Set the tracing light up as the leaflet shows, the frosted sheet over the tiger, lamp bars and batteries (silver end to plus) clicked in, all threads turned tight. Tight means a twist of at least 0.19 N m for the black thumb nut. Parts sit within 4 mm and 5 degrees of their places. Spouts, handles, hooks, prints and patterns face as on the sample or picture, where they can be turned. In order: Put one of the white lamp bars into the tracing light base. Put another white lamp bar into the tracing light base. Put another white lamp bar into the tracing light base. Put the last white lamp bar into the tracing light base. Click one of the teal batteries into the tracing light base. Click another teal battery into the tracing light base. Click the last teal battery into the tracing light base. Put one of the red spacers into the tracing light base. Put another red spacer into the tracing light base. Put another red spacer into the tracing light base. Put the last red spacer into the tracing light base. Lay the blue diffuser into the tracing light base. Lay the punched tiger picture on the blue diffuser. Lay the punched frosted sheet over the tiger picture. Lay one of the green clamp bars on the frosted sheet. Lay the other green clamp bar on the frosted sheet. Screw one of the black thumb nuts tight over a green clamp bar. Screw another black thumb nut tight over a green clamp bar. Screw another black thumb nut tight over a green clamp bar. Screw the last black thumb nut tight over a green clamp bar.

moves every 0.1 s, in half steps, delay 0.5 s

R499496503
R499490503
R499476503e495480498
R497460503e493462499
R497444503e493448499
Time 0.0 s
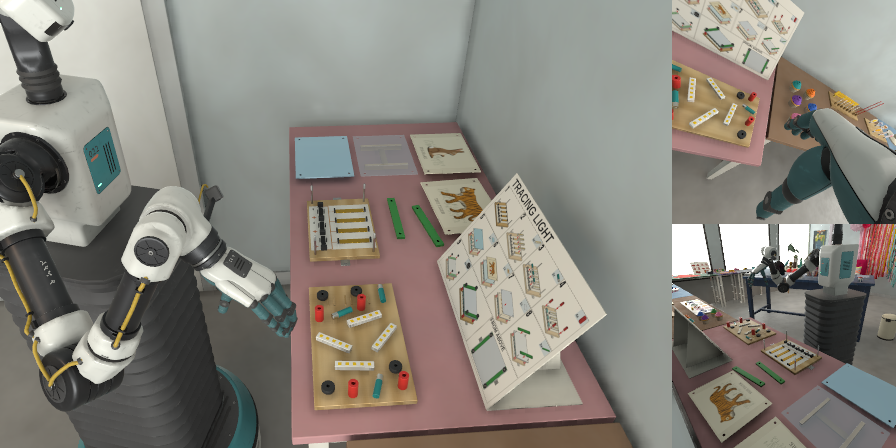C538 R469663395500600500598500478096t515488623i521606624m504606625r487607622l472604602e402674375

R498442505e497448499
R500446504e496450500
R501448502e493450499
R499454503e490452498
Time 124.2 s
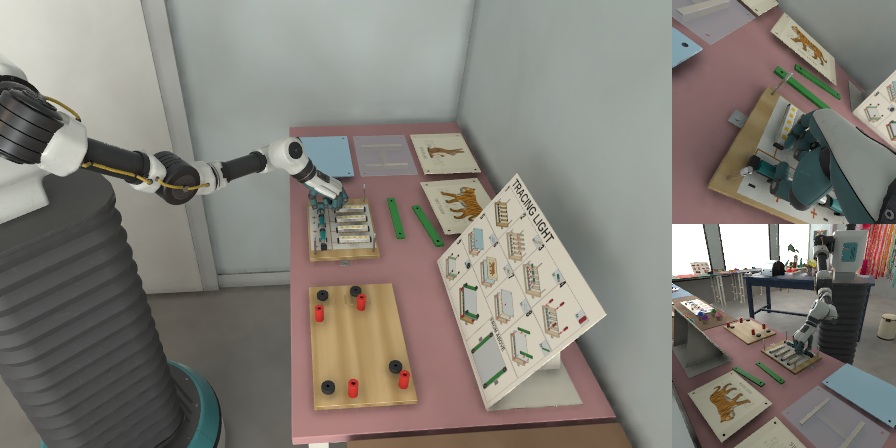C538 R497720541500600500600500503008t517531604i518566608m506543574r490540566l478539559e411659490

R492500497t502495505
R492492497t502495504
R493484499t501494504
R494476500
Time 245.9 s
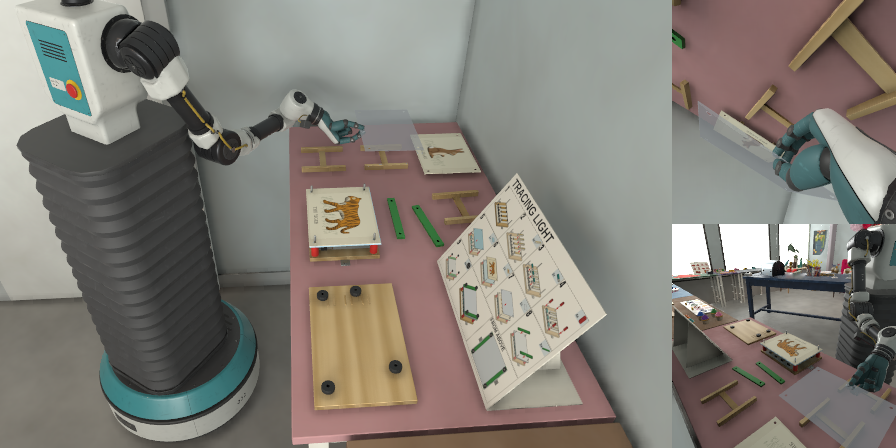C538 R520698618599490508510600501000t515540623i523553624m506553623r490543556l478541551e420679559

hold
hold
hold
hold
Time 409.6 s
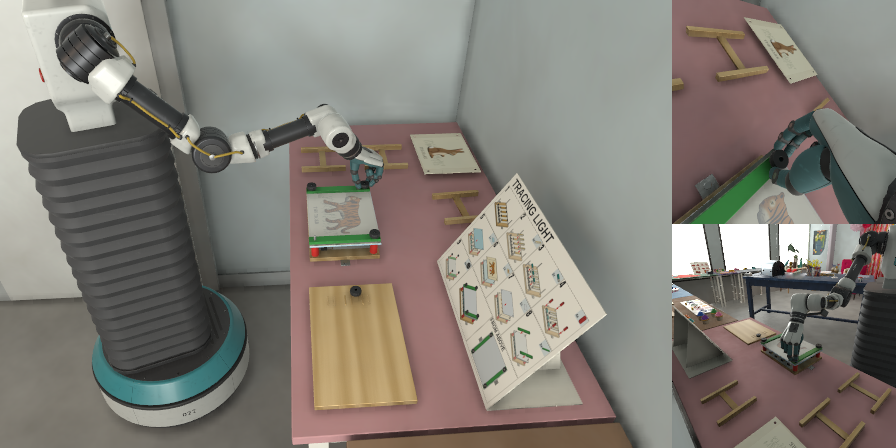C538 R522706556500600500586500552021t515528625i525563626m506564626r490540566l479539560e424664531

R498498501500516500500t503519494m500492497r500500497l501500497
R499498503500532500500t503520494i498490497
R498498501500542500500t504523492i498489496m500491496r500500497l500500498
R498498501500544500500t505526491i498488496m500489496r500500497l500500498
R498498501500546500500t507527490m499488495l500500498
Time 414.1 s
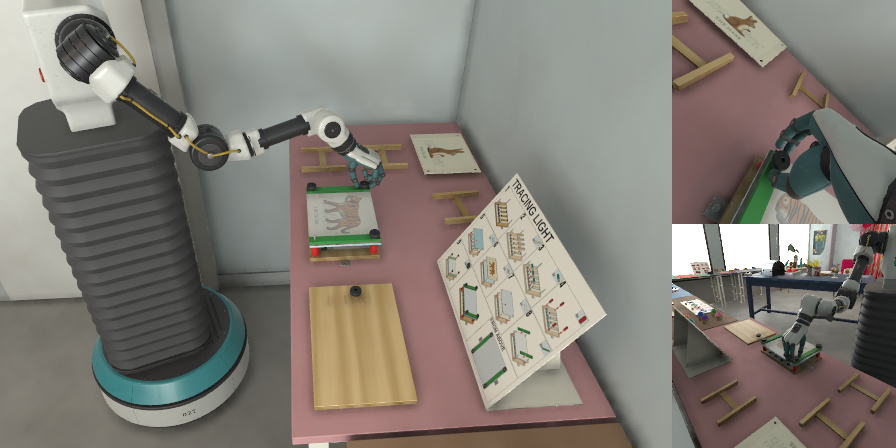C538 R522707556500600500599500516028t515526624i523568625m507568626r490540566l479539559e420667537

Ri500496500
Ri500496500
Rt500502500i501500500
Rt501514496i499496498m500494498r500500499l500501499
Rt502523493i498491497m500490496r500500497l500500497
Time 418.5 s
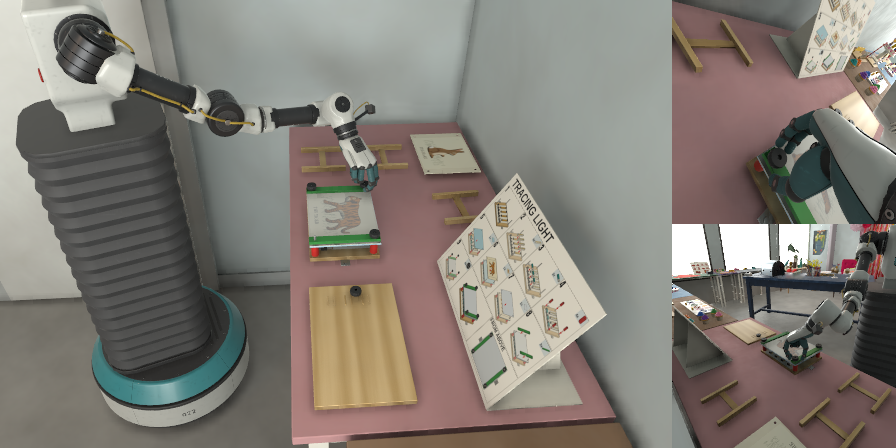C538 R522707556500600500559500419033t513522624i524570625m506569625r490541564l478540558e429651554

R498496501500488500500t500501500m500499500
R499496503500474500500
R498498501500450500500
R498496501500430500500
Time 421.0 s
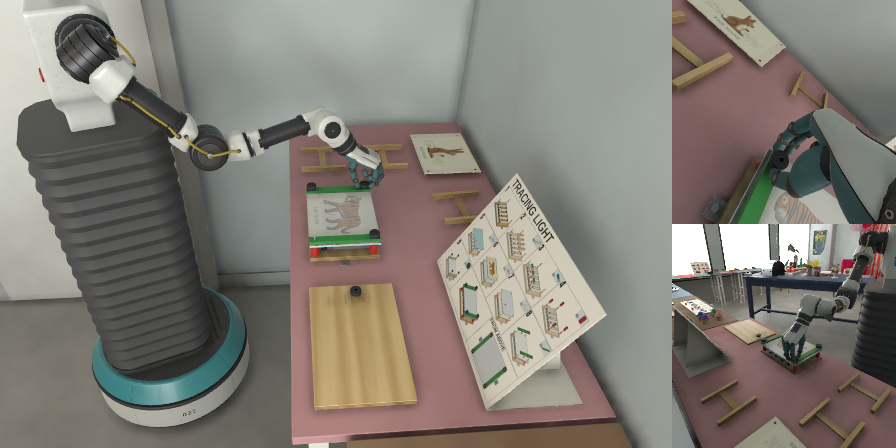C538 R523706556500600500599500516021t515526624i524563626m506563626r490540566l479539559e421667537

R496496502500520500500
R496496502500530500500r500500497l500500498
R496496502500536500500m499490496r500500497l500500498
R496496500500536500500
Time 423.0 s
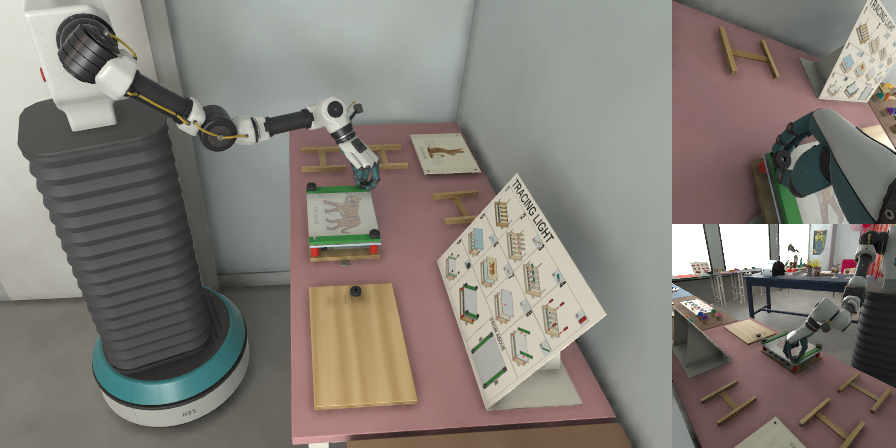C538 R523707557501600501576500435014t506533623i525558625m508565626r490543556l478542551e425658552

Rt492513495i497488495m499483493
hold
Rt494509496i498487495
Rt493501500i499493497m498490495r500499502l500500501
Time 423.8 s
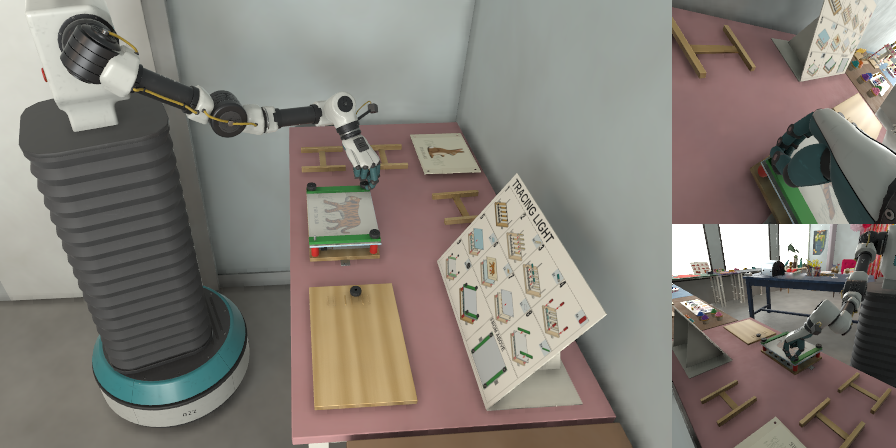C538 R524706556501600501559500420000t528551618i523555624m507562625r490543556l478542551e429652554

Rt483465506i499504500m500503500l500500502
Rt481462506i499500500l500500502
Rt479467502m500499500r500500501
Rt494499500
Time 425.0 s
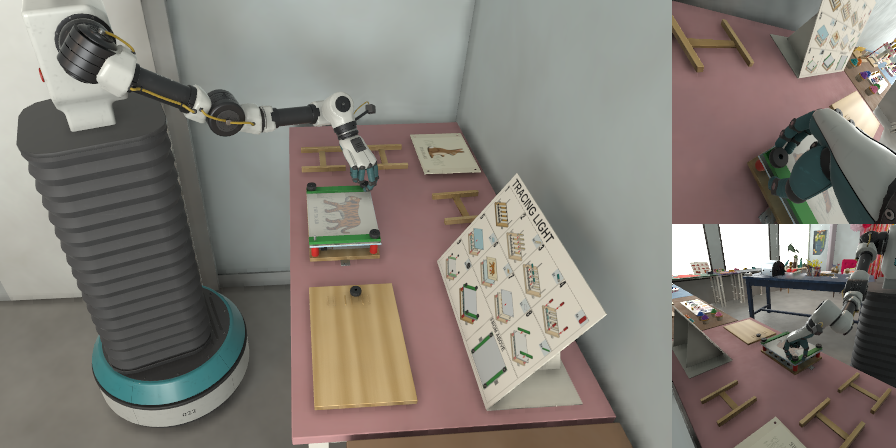C538 R522707556500600500559500419033t514522624i524569626m506569625r490540566l479539560e429652554

R498498501500450500500t500501500i500499500m500499500r499500500l501500500
R500496500499430498500i500501500r500500501
R497496499499416498500t499496501m500502501r500500501l500500501
R497496499500412500500t500498500
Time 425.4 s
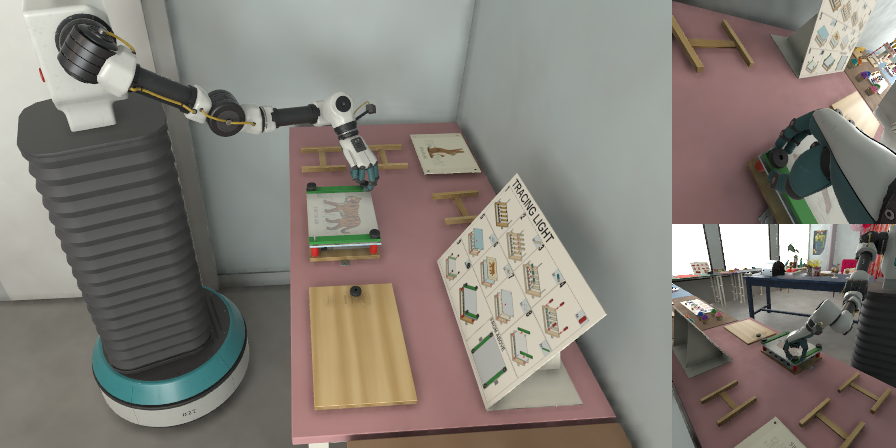C538 R522706556500600500561500421029t515525625i524569626m506569625r490540566l479539560e429652554

R498496501500414500500
R501496502502418499500
R501496502501432497500
R500496500499452498500
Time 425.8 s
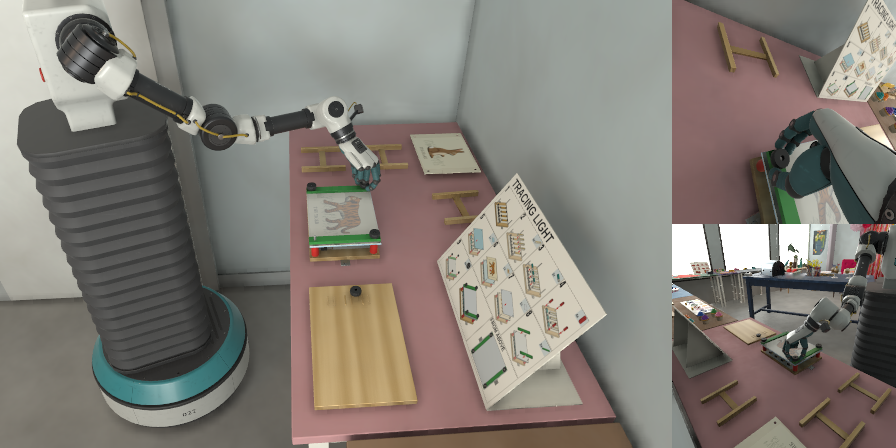C538 R522707556500600500588500453027t515526624i524568625m506568625r490540566l479539560e422662548

R496496502500474500500
hold
hold
hold
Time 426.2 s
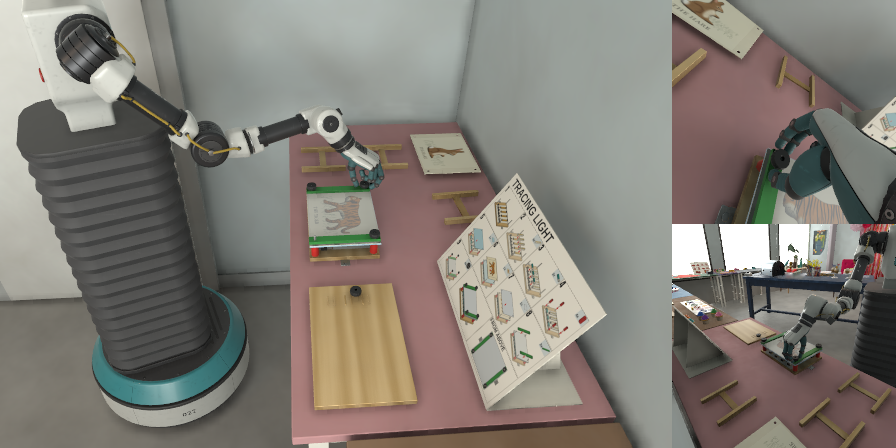C538 R522707556500600500600500499028t515525624i524568625m506568626r490540566l478539560e420666541

hold
Rt500505500i500495500m500495500
hold
Ri500495500m500494500
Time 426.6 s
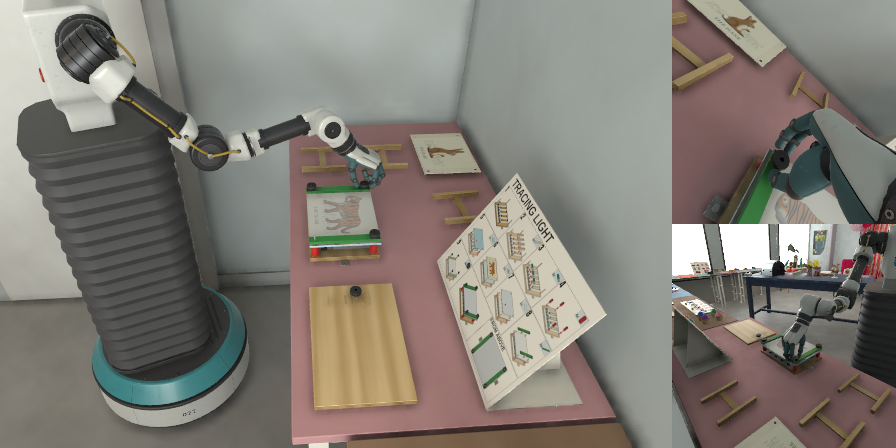C538 R522706556500600500599500516028t515525624i524568625m506568626r490540566l478539560e420667537

Rt500499500i500494500m500494500
R498496501t500505499i500497499m500497499
Rt501517495i499492497m500492496r500500498l500500498
Rt503529489i498488495m499488493r500500497l501500497
Rt503532487i497486495m499486493r500500497
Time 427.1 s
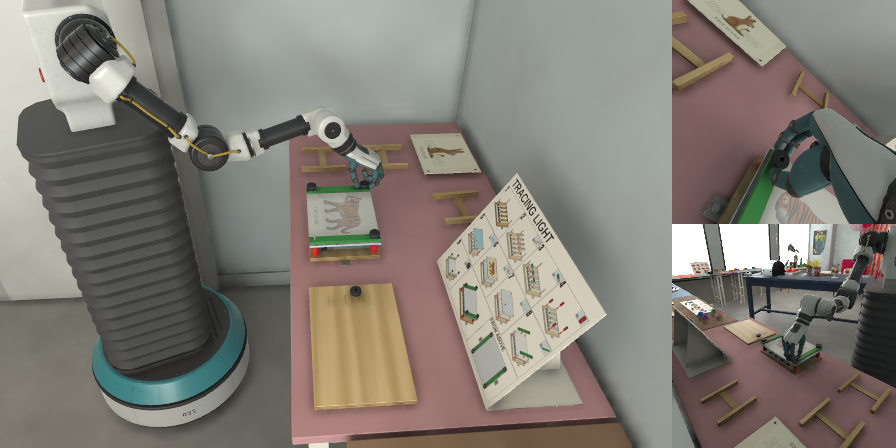C538 R522706556500600500599500516022t515528625i524565626m506565626r490540566l478539560e420667537

R497496499500506500500r500500497l501501497
R499496498500520500500t503530488r500500497
R499494498500532500500t502527490i498487495m500487494r500500497l500500498
R497496497499536498500t503530488i498486495m500485493r500500497l500500498
R497496497497536499500l500500498
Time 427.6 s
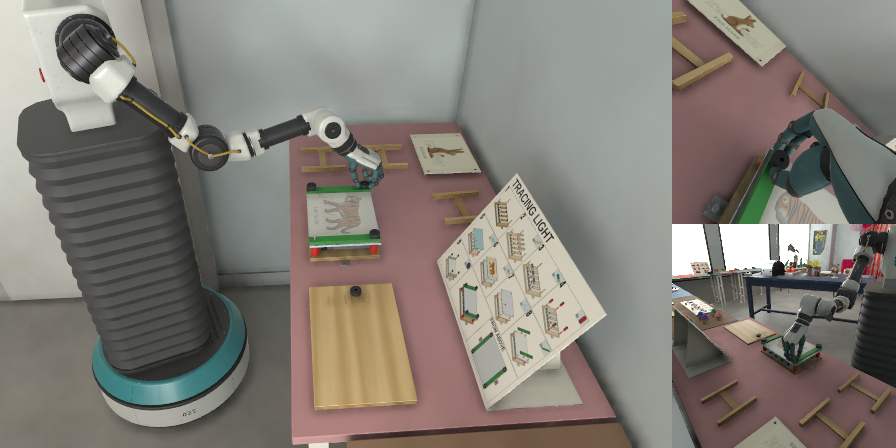C538 R522707556500600500599500516018t516530624i524562625m506563625r490540564l479539558e420667537

R497496497498536501500r500501497l500501498
R497494497498538501500l500501498
R496494495500538500500
R494496496500538500500t509529489r500501498l500501498
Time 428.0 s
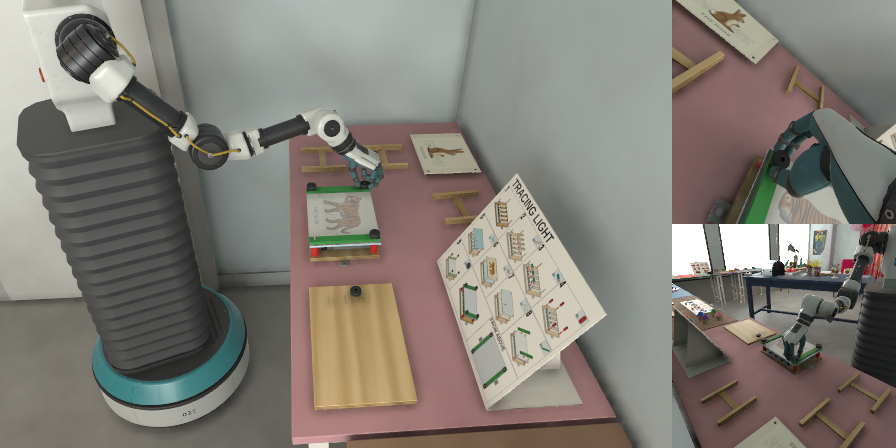C538 R522707556500600501600500502017t514530624i523562625m506563625r490540561l479540555e420667539

R494494496498538501500
R494494496498538501500t512529488m498483492
R494494496498538501500r499502499
R494496496498538501500
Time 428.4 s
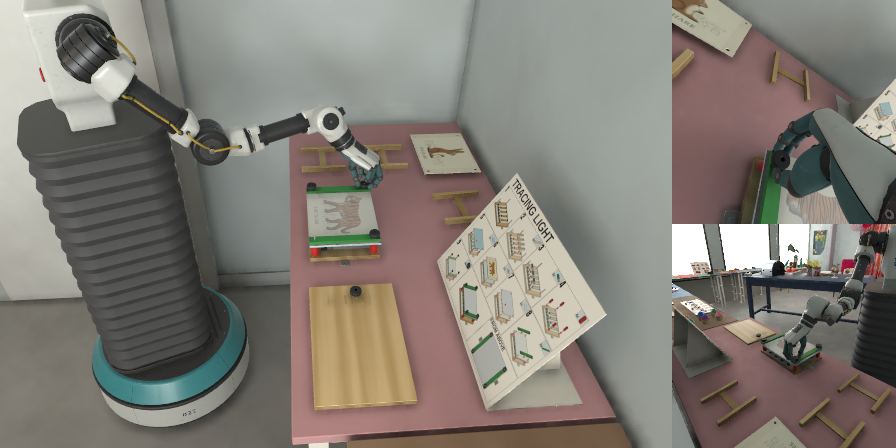C538 R522707556500600501598500478016t510531623i524561625m507564625r490541558l478541552e420665544

R493494494498538501500t514528488m498482492
R493494494498540501500t516528489
R493494494498540501500
R493494494498540501500t518528488
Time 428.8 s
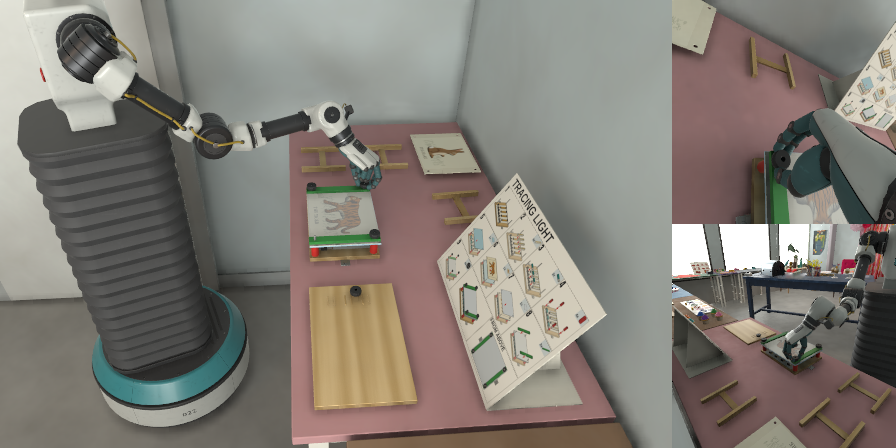C538 R522707556500600501590500455015t509532623i524561625m507564625r490542556l478542551e422663548

R491496495500540500500
R496494502500532500500t517530487i497484494m500490495
hold
Ri496482493m500492496
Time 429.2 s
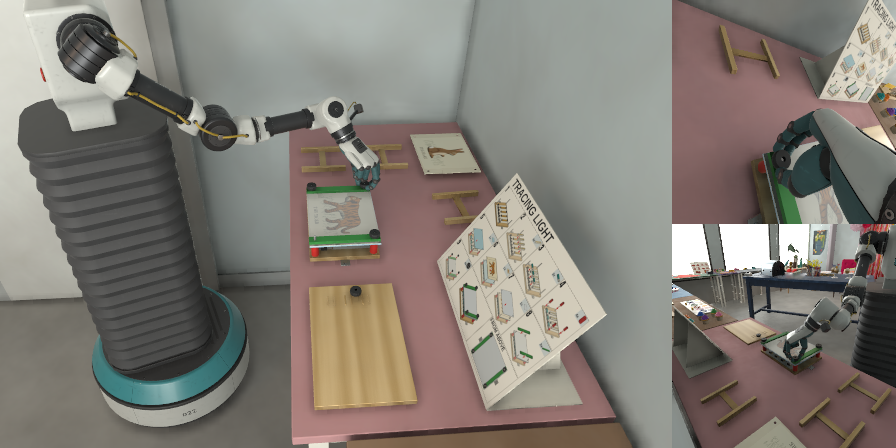C538 R522707557500600501578500438015t507532623i525560625m506564625r490543556l478542551e424659551

Ri496481493m500496499
hold
R502494506t512522492i497485495m500498499
R502494506502492499500t504507498i498495498m500499499
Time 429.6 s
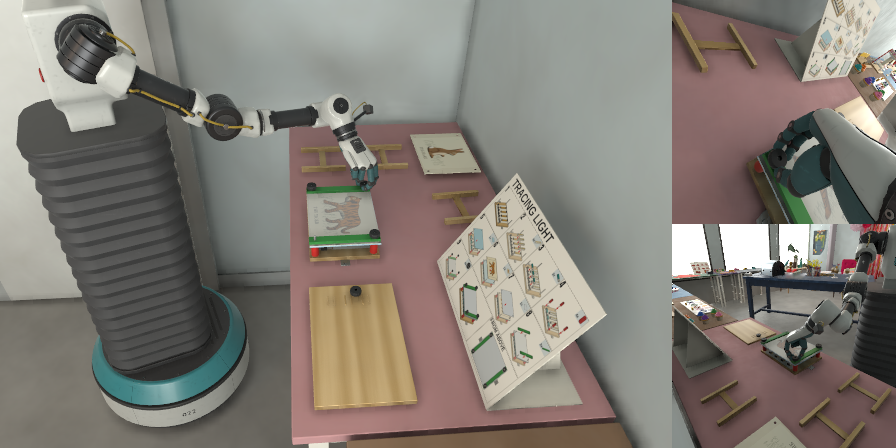C538 R521707555500600500560500420012t511533623i525563625m506555622r490543556l478542551e429652554

R502496506502486499500t500499500i499501500m500501499
R502496506502488499500t500497500i500503500m500503500
R502492504t501495500i500505500m500505500
R500482496502502499500t503489500i500510499m501515502r500498504l500498504
R501472480500504500500t503490501i500507500m501519503l500499503
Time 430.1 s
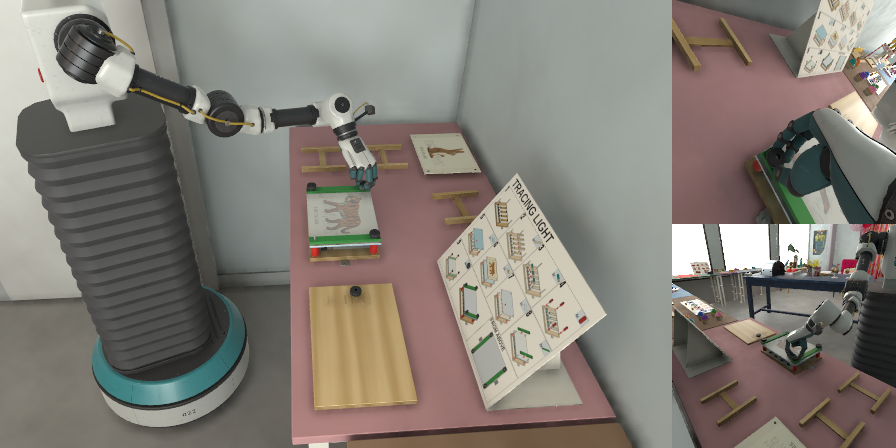C538 R521707555500600499559500419011t512533623i525564626m506555622r490543556l478542551e429652554

R495476452500496500500t502494501i500503500r500498507l501498506
R490486428500482500500m500505502l501500503
R486492404500472500500t501501500m500499501r500500504l500500503
R488488392500466500500r500500502l500500502
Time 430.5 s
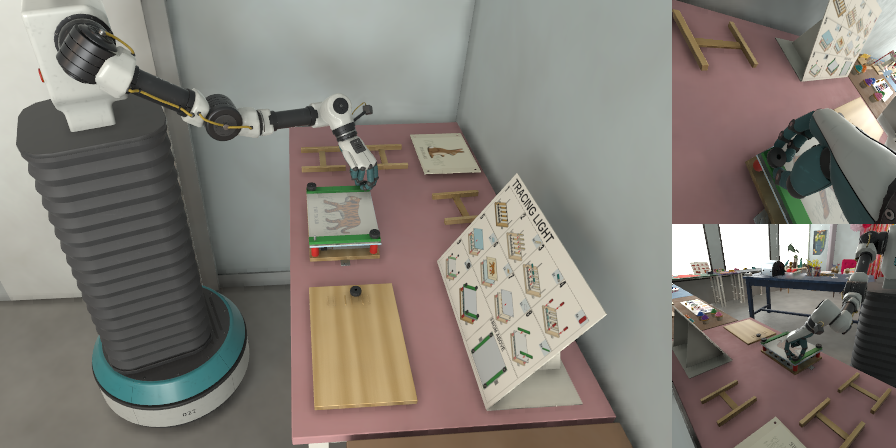C538 R521706555500600500564500423019t512529623i524568626m505558622r490543556l478542551e428654553

R488490388500464500500r500500502
R488490388500464500500i499499500r500500502
R488492388500464500500l501500501
R489490383499462498500
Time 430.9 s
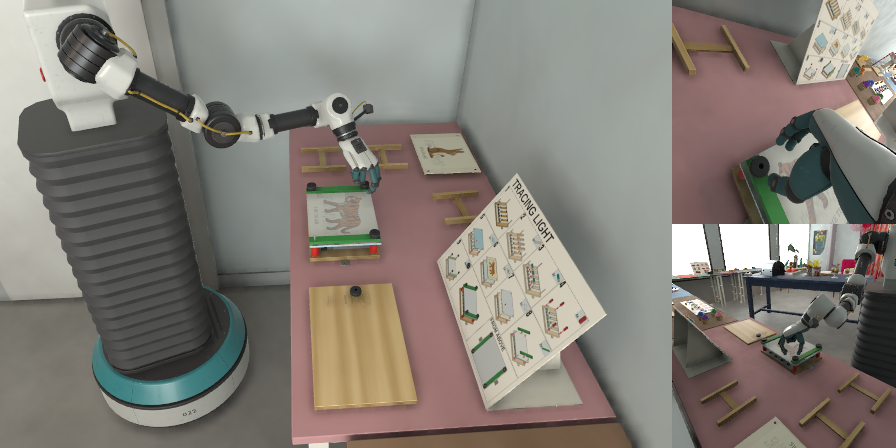C538 R521703545500600500568500427038t514521624i524573625m506574625r490541563l478540556e424662543

R489488383500462500500
R488488386500464500500l500499501
R488488386500464500500
R488490386500464500500
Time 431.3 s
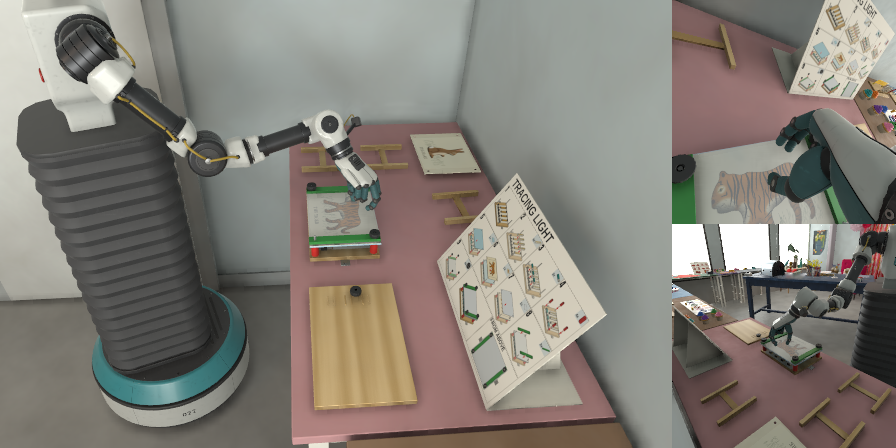C538 R519702526500600500582501442036t515521624i524573625m506573625r490541565l478540558e420668528

R489490385502464499500
R489492385502464499500
R489502390502466499500
R488514399500468500500
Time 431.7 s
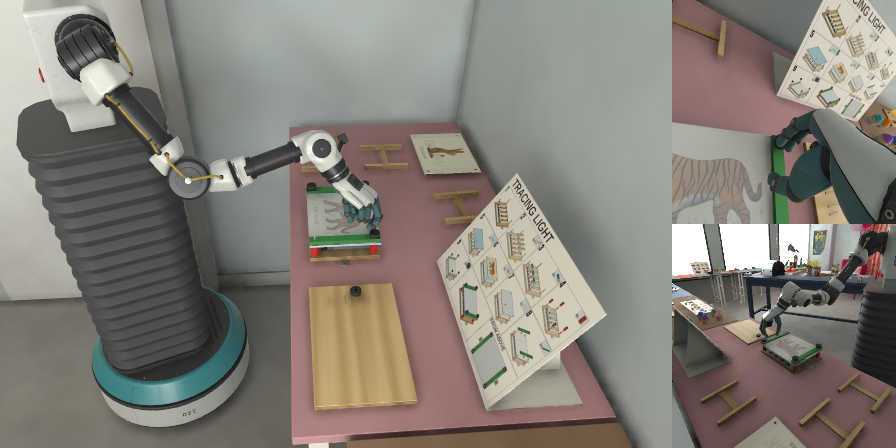C538 R517701500500600500595500468036t515522624i523572625m506573625r490541566l479539559e414666496

R491538426500476500500
R494554455500484500500
R495558483
R496546495
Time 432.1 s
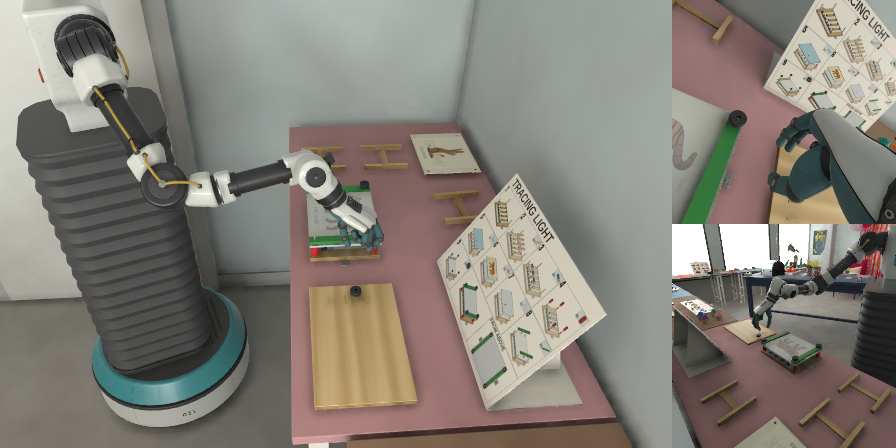C538 R516700480500600500599500489036t515522624i523572625m506573625r490541566l478539560e411657478

R497524503499500498500
R497508503
hold
hold
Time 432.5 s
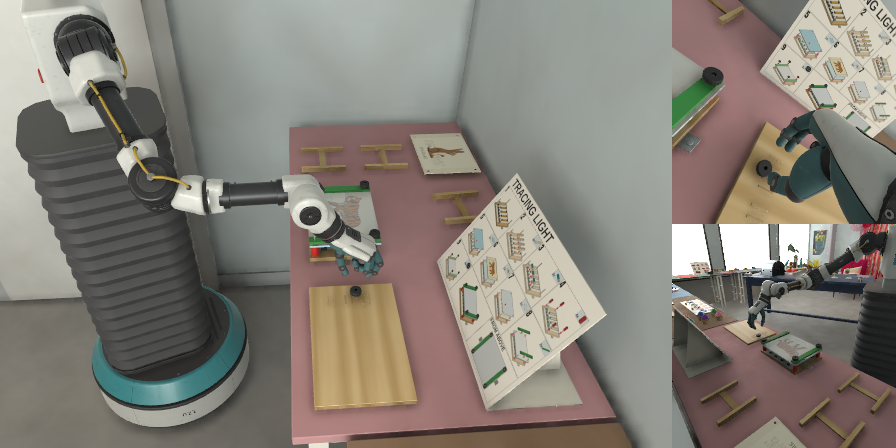C538 R514708463499600500600501507036t515522624i523572625m506573625r490541566l478539560e411651473

R499504503
R499512503
R497518503
R497518503
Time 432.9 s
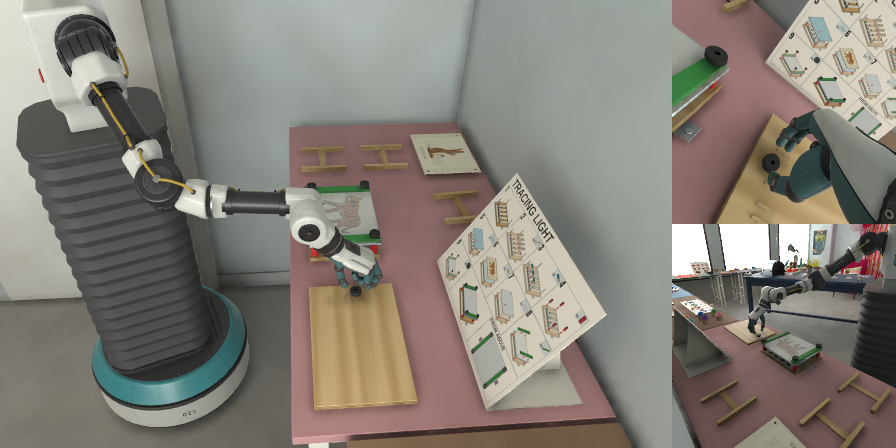C538 R514713463500600500600500508036t515522624i523572625m506573625r490541566l478539560e411653475

R497514503
R498508501
hold
hold
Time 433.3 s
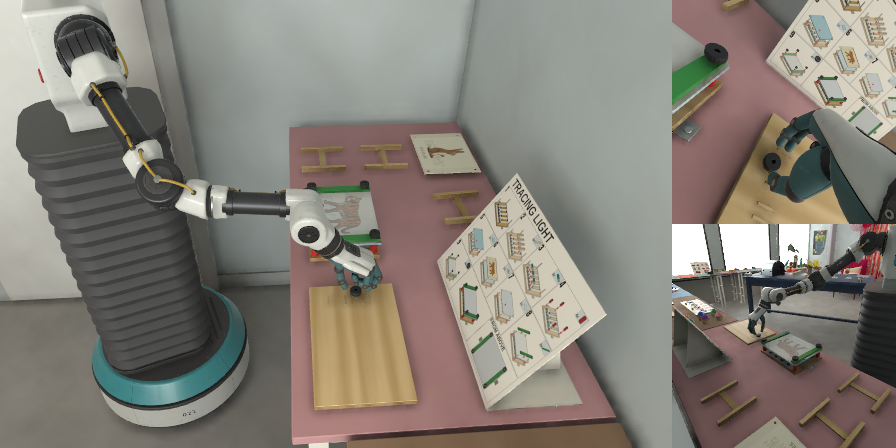C538 R514714463500600500600500508036t515522624i523572625m506573625r490541566l478539560e412653476

R497496503
hold
hold
hold
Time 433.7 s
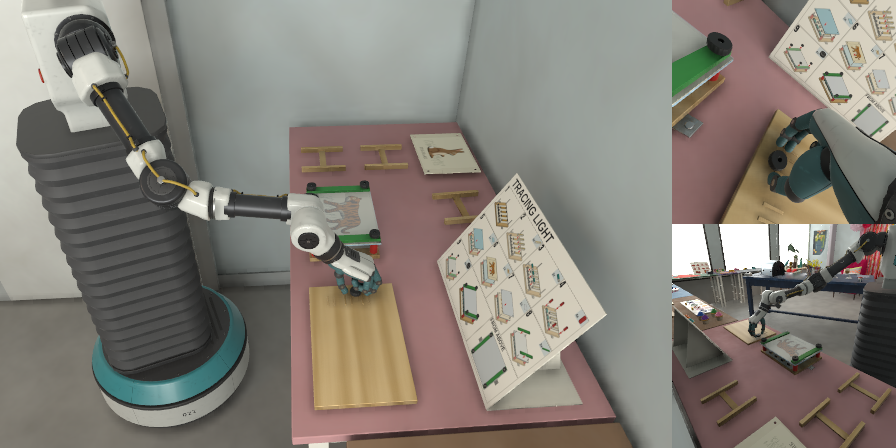C538 R514718463500600500600500508036t515522624i523572625m506573625r490541566l478539560e413654478

Rt500504500i500495500m500495500
hold
Ri500495500m500495500
Rt500503500i500495500m500495500
Rt500503500i500495500m500495500
Rt500503500i500495500m500494500
Rt500504500i500495500m500499500
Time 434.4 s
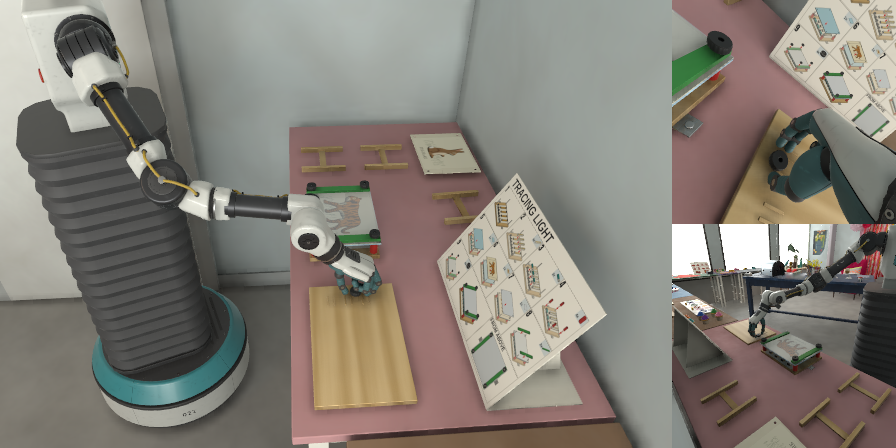C538 R514718463500600500600500508029t515524624i523568625m506569626r490541566l478539560e413655478

Rt500503499i500498499m500498499
Rt501510497i499495498m500496497r500500498l501501498
Rt502517495i499492497m499492496r500500497
Rt502517495l501501497
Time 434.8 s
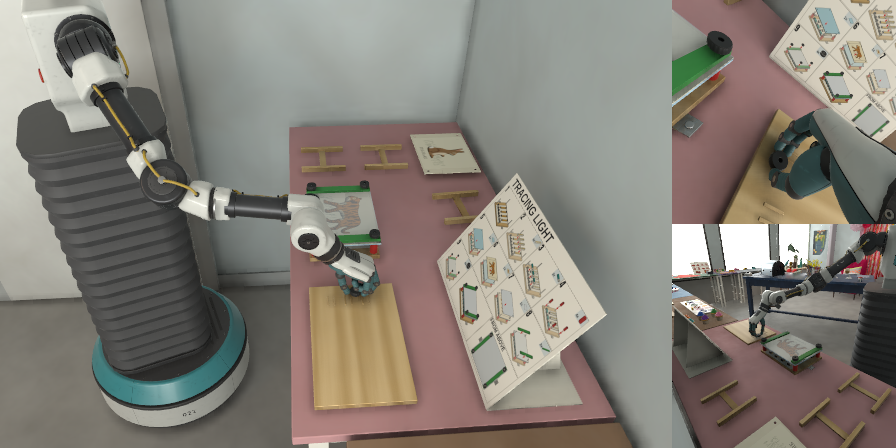C538 R514718463500600500600500508022t515527624i523563626m506564626r490541566l478539560e413655478

Ri499490497m500492497r500500497l501500497
Ri498490497r500500497
Rt501513496i498492497m500494498l500500498
Rt501511498i498493498m500495499r500500497l500500498
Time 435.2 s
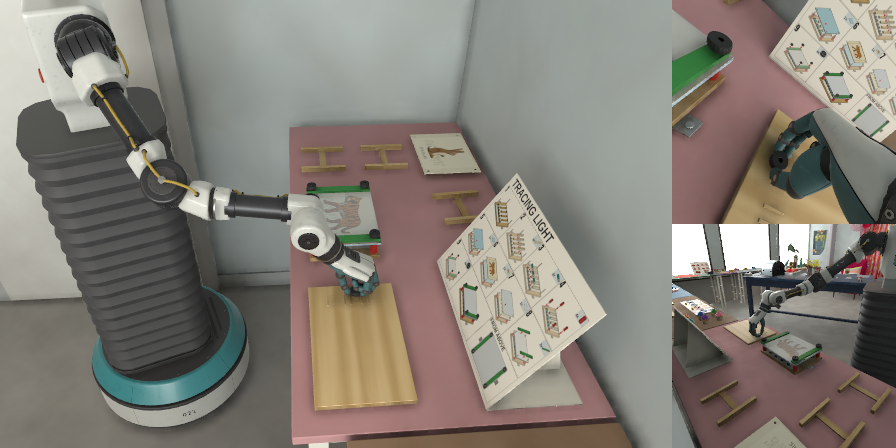C538 R514718463500600500600500508018t515529624i524563625m506562624r490541564l479539558e413655478

Rl500500498
Rt501511497r500501497l500501498
Rl500501498
hold
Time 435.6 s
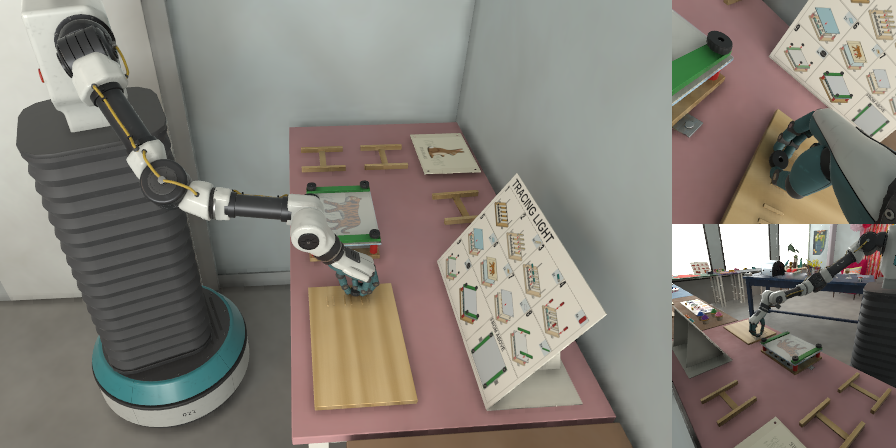C538 R514718463500600500600500508018t515529624i524562625m506562624r490540561l479540555e413655478

Ri499493498r500501498l500501499
hold
hold
R494478507
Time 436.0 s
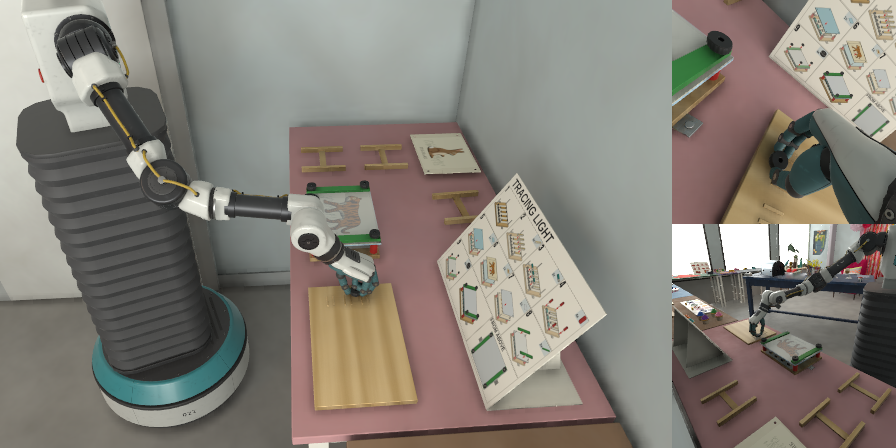C538 R514718463500600500600500508018t515529624i523562625m507562625r490541558l478540553e413655478

R489462515500498500500
R474454532500492500500
R461458553500486500500
R447458572500482500500
R442454585500480500500t502513497i499492498r500501499l500501499
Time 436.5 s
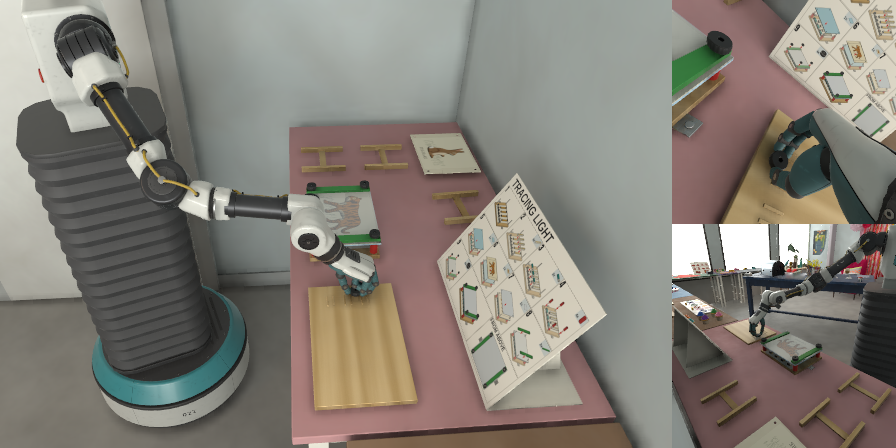C538 R514718464500600500600500507018t515529624i524562625m507562625r490542556l478541551e412654477

R436452591500480500500t502515496i499491497m499494497
R438452591500480500500t502517495m499493497
R443456582501482502500
R451464570503484501500i498491497
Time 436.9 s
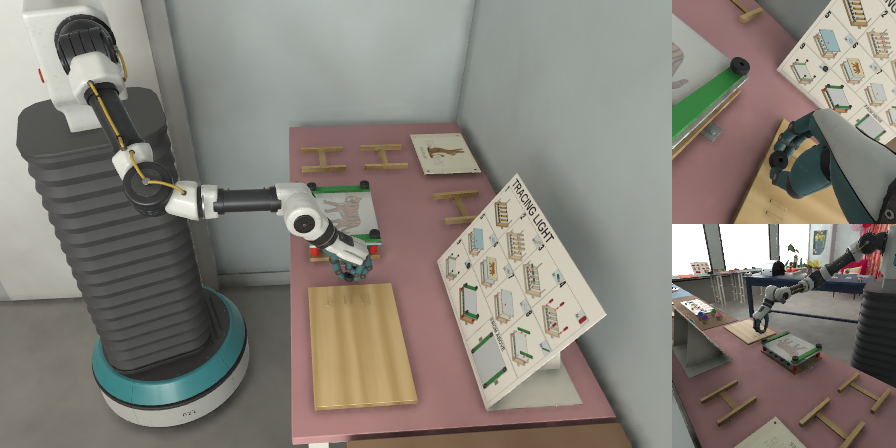C538 R508710472500600500599500515018t515529624i524562625m507562625r490542556l478541551e404651468

R464480554503488501500
R474494537503490501500
R489500520
R495498509500498500500
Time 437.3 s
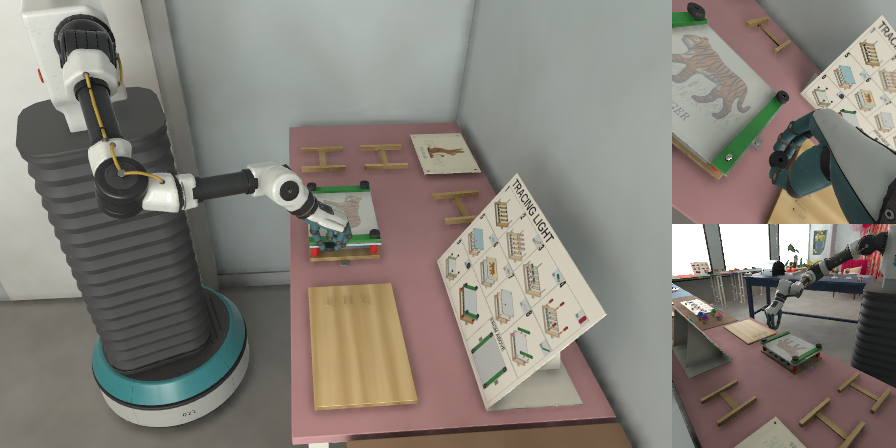C538 R496701489501600499596500528017t515529624i524562625m506561625r490543555l478542551e397640457

hold
hold
hold
hold
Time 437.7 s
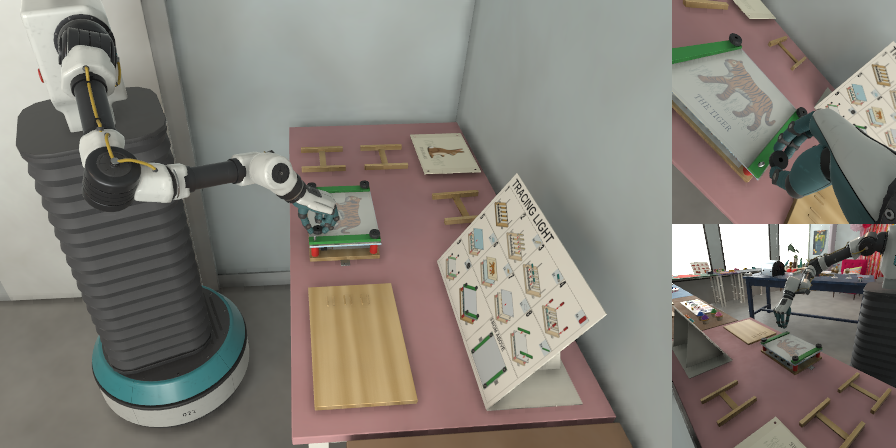C538 R491699497500600500594500534017t515529624i524562625m506561625r490543555l478542550e396635454

hold
R503498501
hold
R501500502
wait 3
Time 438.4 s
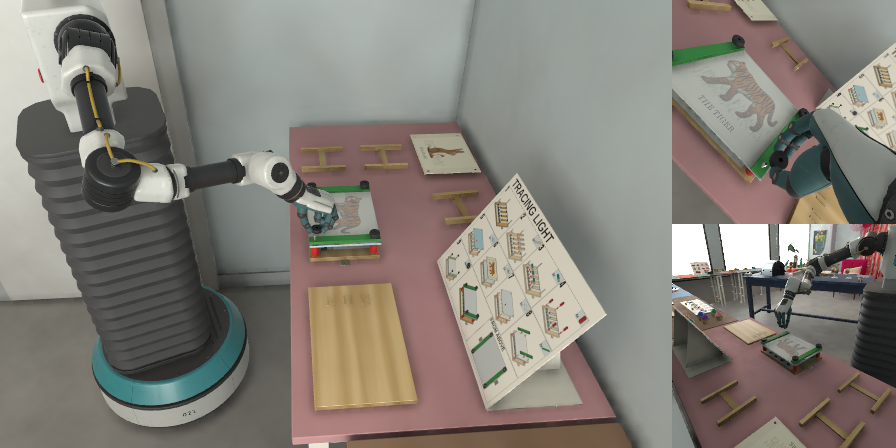C538 R491699497500600500594500534017t515529624i524562625m506561625r490543555l478542550e396636454

R490500508498500501500
R483504511
R485508511
R493510505
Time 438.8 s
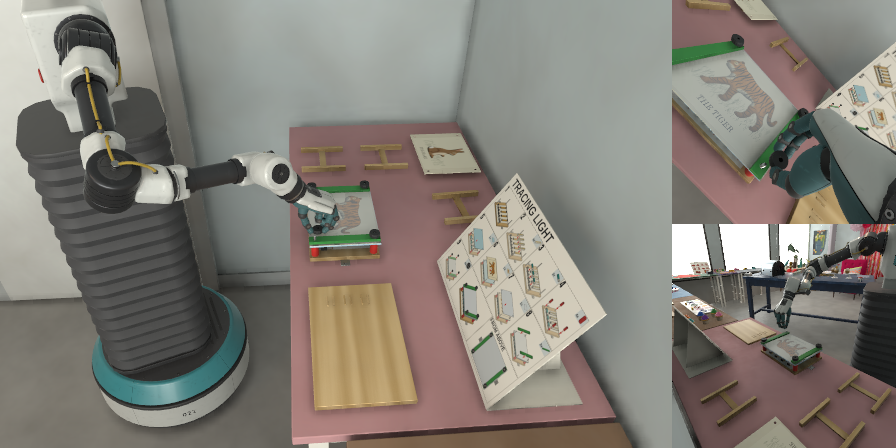C538 R491700497500600500594500534017t515529624i524562625m506561625r490543555l478542550e396637455

R499510503t500517495
R501508502
R501508502
R499508503
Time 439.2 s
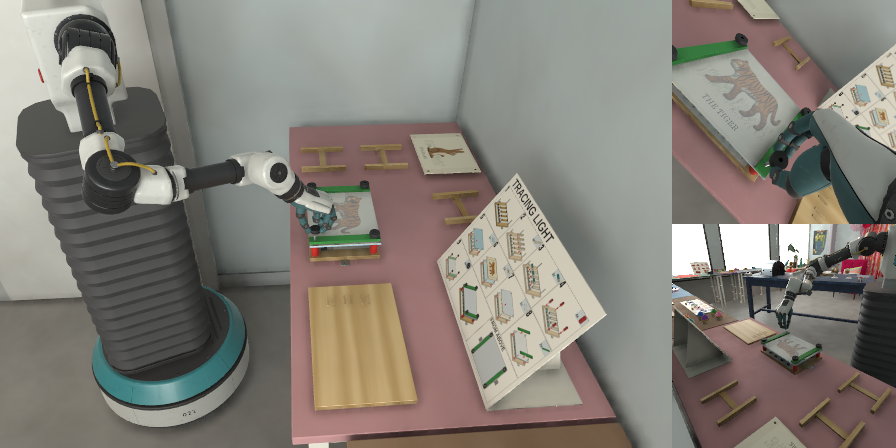C538 R489701498500600500594500534017t515529624i524562625m506561625r490543555l478542550e395637455

R499508503t502514496i498492497m500495498
R499506503t501511497i499493498m501496499
hold
Rt501511497
